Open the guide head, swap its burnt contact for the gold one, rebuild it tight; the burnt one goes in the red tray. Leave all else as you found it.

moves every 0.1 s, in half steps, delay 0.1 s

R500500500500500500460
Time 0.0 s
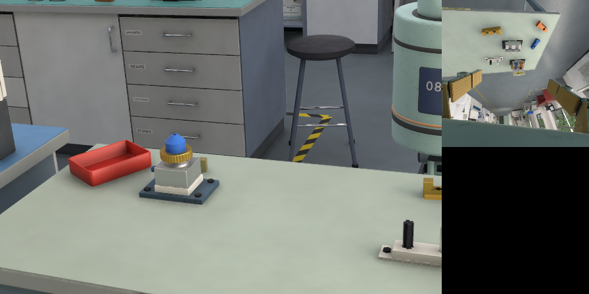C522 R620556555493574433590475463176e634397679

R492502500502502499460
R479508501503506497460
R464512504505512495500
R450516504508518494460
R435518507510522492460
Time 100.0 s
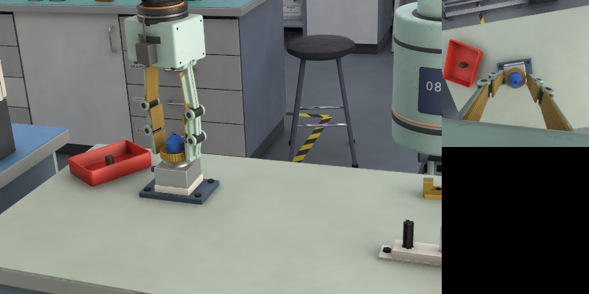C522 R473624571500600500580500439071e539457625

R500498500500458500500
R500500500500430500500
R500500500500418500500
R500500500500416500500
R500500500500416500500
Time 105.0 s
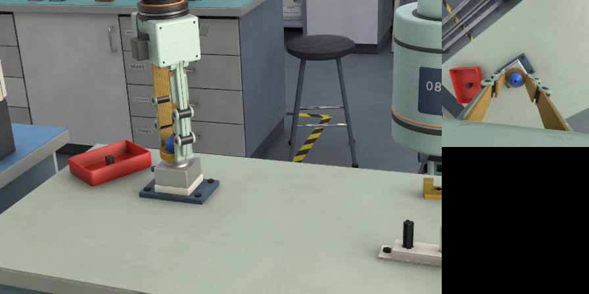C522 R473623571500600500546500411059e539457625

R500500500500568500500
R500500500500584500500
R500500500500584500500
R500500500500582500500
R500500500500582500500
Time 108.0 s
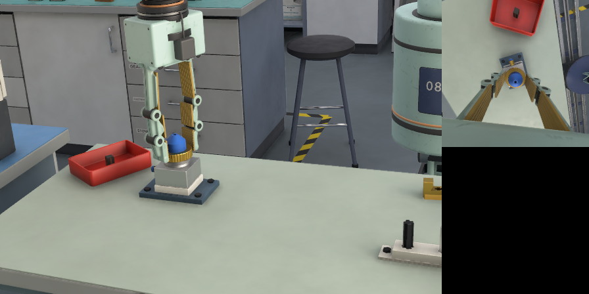C522 R473624571500600500576500565059e539457625

R500500500500584500500
R500500500500584500500
R500500500500582500500
R500500500500582500500
R500500500500582500500
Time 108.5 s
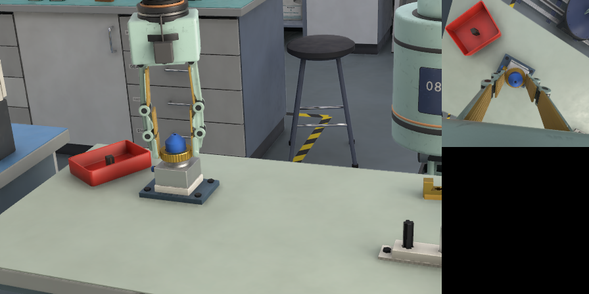C522 R473624571500600500600500493059e539457625

R500500500500584500500
R500500500500574500512
R500500500500542500500
hold
hold
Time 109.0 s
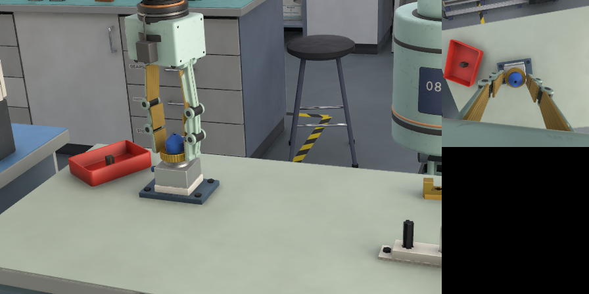C522 R473624571500600500580500439072e539457625

R500500500500488500500
R500500500500458500500
R500500500500430500500
R500500500500418500500
R500500500500416500500
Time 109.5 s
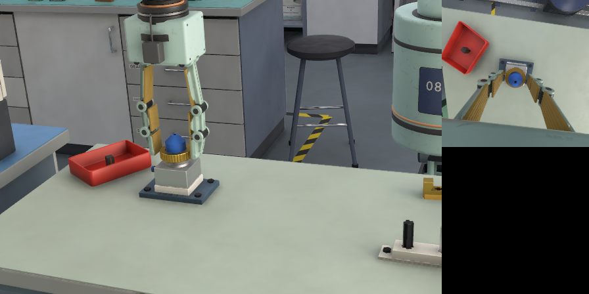C522 R473624571500600500598500478072e539457625

R500500500500416500500
R500500500500416500500
R500500500500418500500
R500500500500418500500
R500500500500418500500
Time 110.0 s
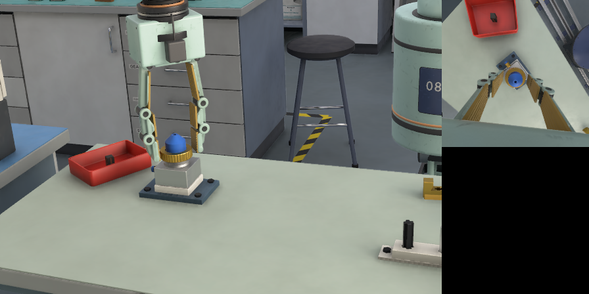C522 R473624571500600500589500546072e539457625

R500500500500416500500
R500500500500416500500
R500500500500416500500
R500500500500418500500
R500500500500418500500
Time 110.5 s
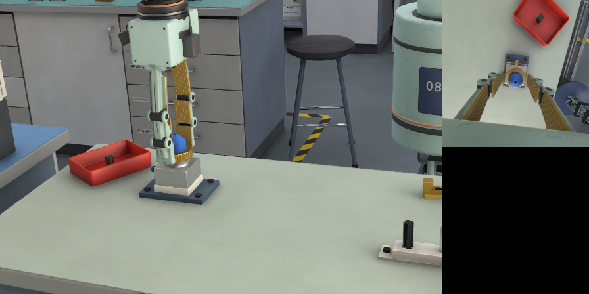C522 R473624571500600500531500595072e539457625

R500500500500418500500
R500500500500418500500
R500500500502416500500
R500500500502416500500
R500500500500416500500
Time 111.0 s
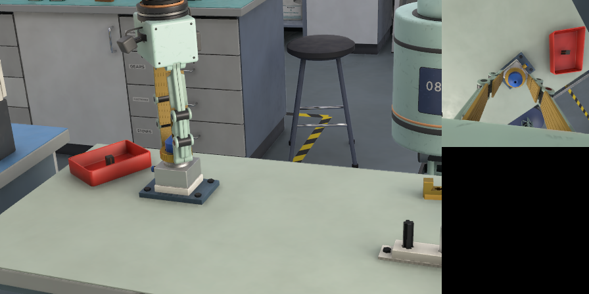C522 R473624571500600500449500586072e539457625

R500500500500418500500
R500500500500418500500
R500500498500418500500
R500500500500416500500
R500500500500416500500
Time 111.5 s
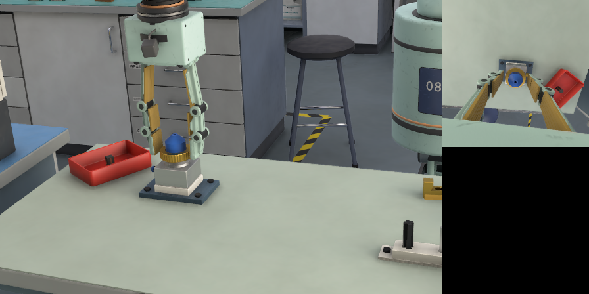C522 R473624571500600500406500534072e539457625

R500500500500418500500
R500500500500418500500
R500500500500418500500
R500500500500418500500
R500500500500416500500
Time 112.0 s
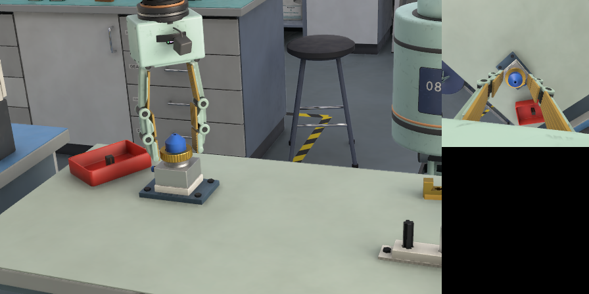C522 R473624571500600500409500459072e539457625

R500500500500416500500
R500500500500418500500
R500500500500416500500
R500500500500416500500
R500500500500418500500
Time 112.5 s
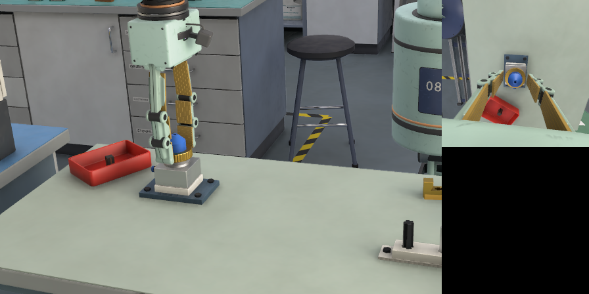C522 R473624571500600500464500407072e539457625

R500500500500418500500
R500500500500418500500
R500500500500418500500
R500500500500432500500
R500500500500464500500
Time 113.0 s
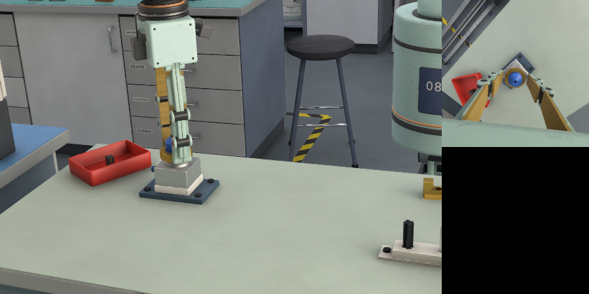C522 R473624571500600500538500408072e539457625

hold
hold
R500500500500502500476
hold
hold
hold
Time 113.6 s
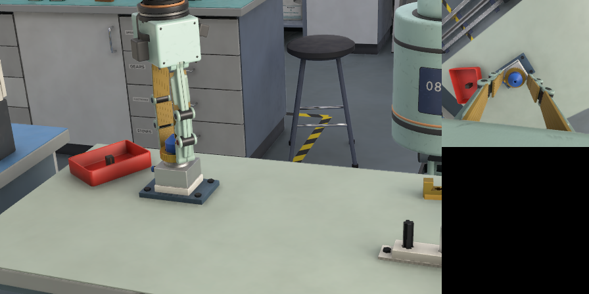C522 R473624571500600500546500411067e539457625

hold
hold
hold
hold
R500500500500534500500
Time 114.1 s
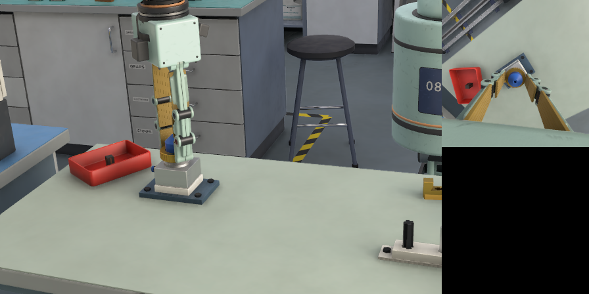C522 R473624571500600500546500411059e539457625

R500502500500568500500
R500502500500582500500
R500502500500582500500
R500502500500580500500
R500502500500582500500
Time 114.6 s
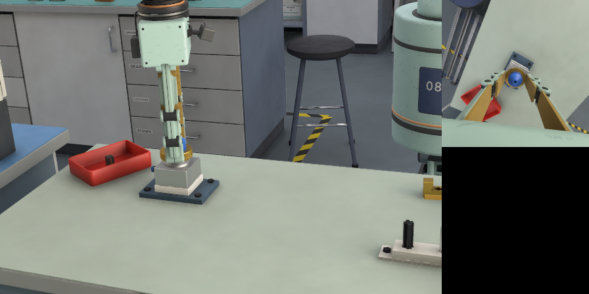C522 R473624571500600500486500401059e539457625

R500502500500582500500
R500502500500570500500
R500500500500548500500
R500500500500532500500
R500500500500528500500
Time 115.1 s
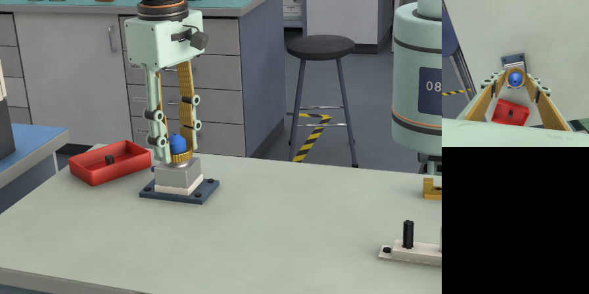C522 R473624571500600500432500426059e539457625

R500500500500528500500
R500500500500528500500
R500500500500526500500
R500500500500530500500
R500502500500550500500
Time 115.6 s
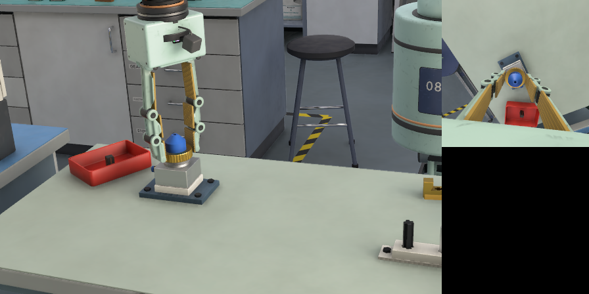C522 R473624571500600500417500444059e539457625

R500502500500570500500
R500502500500580500500
R500502500500582500500
R500502500500578500500
R500502500500560500500
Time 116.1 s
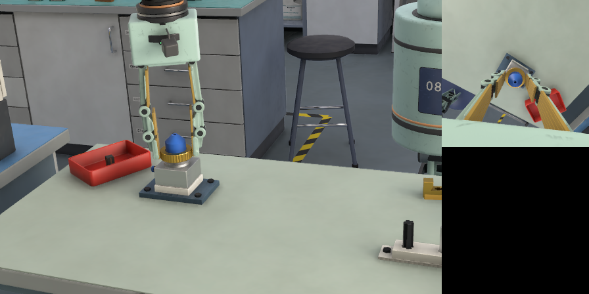C522 R473624571500600500400500509059e539457625

R500502500500540500500
R500500500500530500500
R500500500500528500500
R500500500500526500500
R500500500500526500500
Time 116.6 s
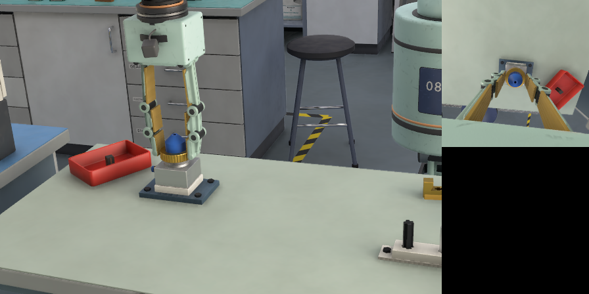C522 R473624571500600500409500541059e539457625

R500500500500528500500
R500502500500542500500
R500502500500562500500
R500502500500578500500
R500502500500582500500
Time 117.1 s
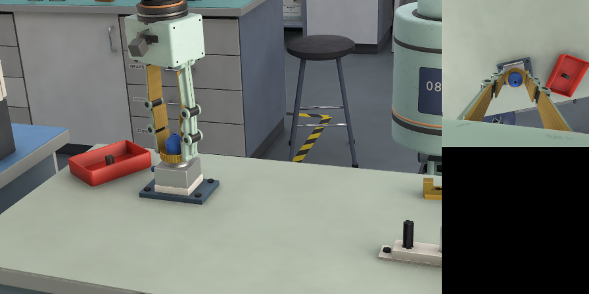C522 R473624571500600500436500577059e539457625

R500502500500582500512
R500502500500562500500
R500502500500528500500
hold
hold
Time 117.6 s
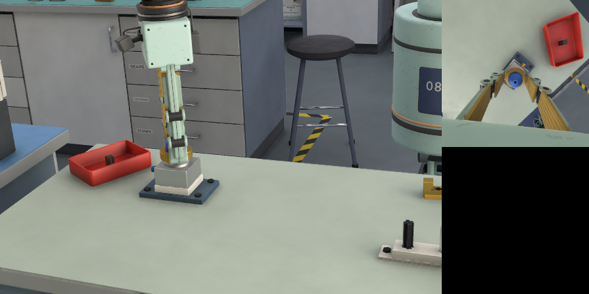C522 R473624571500600500482500598072e539457625

R500498500500478500500
R500498500500444500500
R500500500500422500500
R500500500500414500500
R500500500500414500500
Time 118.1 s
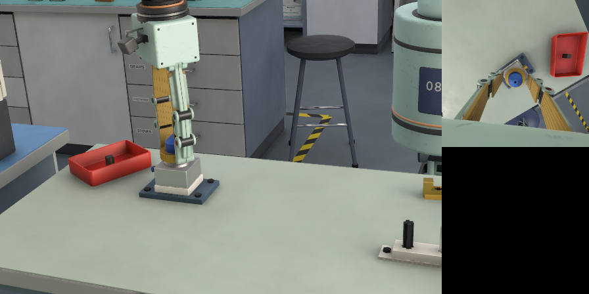C522 R473624571500600500450500586072e539457625

R500498500500416500500
R500500500500416500500
R500500500500416500500
R500500500500418500500
R500500500500422500500
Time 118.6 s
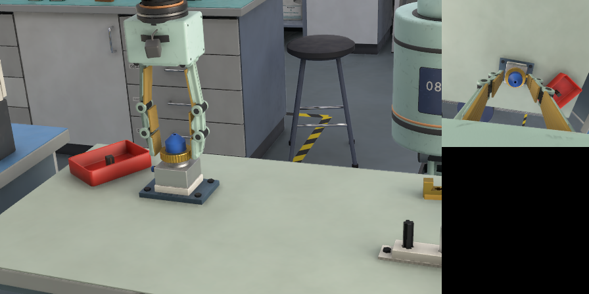C522 R473624571500600500403500525072e539457625

R500500500500450500500
R500500500500480500500
hold
R500500500500502500476
hold
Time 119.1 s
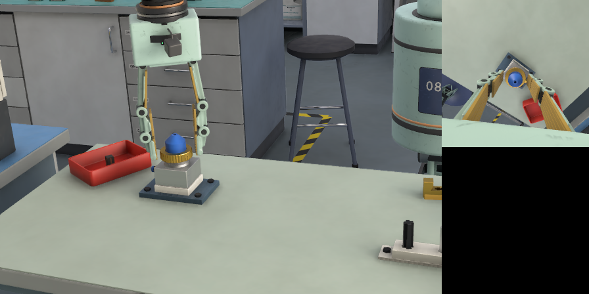C522 R473624571500600500401500487072e539457625

hold
hold
hold
hold
hold
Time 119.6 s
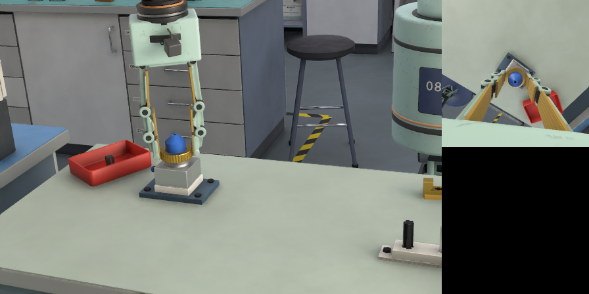C522 R473624571500600500401500488059e539457625

hold
R500500500500534500500
R500500500500566500500
R500500500500580500500
R500500500500582500500
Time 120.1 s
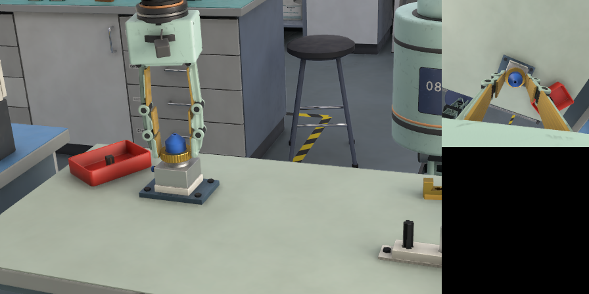C522 R473624571500600500402500519059e539457625

R500500500500582500500
R500500500500582500500
R500500500500582500500
R500500500500584500500
R500500500500584500500
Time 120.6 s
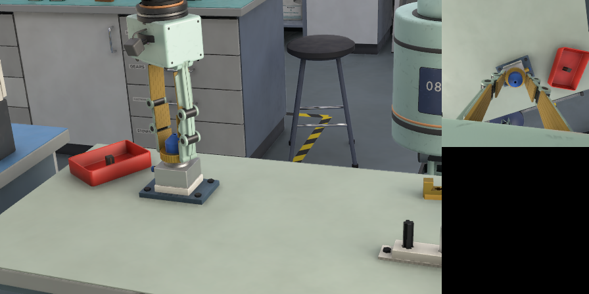C522 R473624571500600500443500582060e539457625

R500500500500492500500
hold
hold
hold
hold
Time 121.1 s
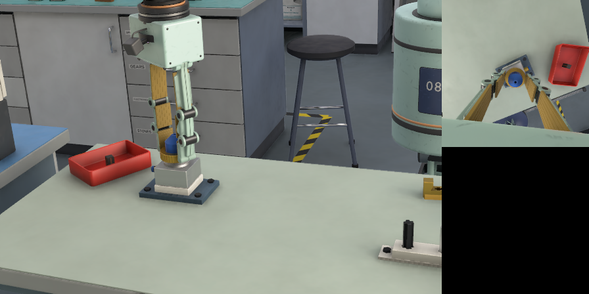C522 R473624571499600500441499580059e539457625

R501500502500512498500
R501500502500524498500
R501500502500532498500
R501500502500534498500
R501500502499536498500
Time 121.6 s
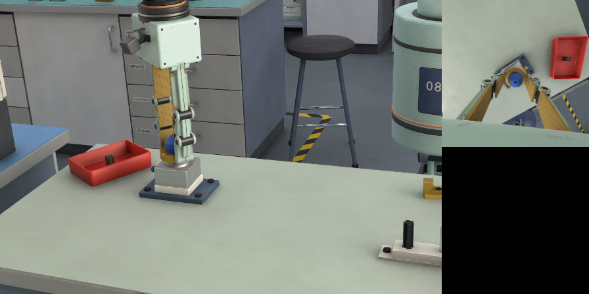C522 R473624571499600500455499589059e539457625

R501500502499536498500
R500500500500496500500
hold
hold
hold
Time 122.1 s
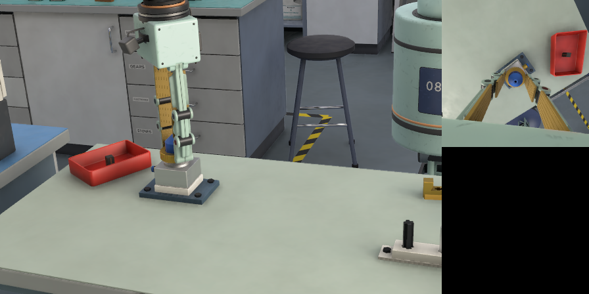C522 R474624571500600500458500591059e539457625

hold
R498500500500508500500
R498500500500514500500
R498500500500518500500
R498500500500516500500
R498500500500510500500
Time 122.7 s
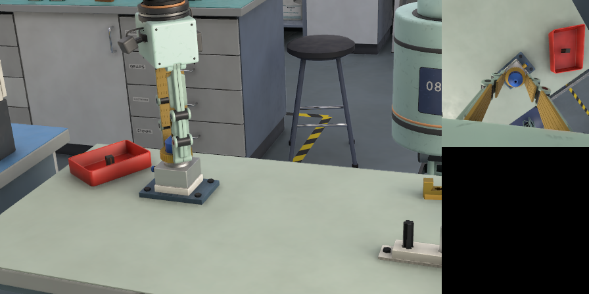C522 R474624571500600500466500594059e539457625

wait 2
R498500500500514500500
R498500500500520500500
R498500500500522502500
R498500500500522502500
hold
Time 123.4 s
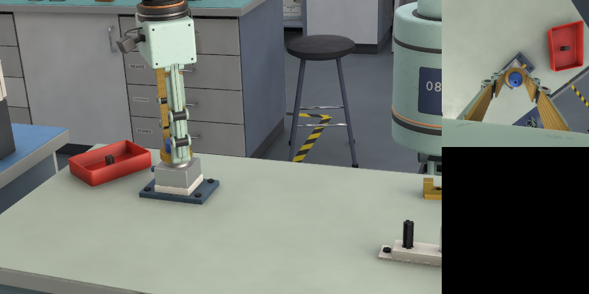C522 R473624571500600500471500596059e539457625

hold
R500500500502514500525
hold
hold
hold
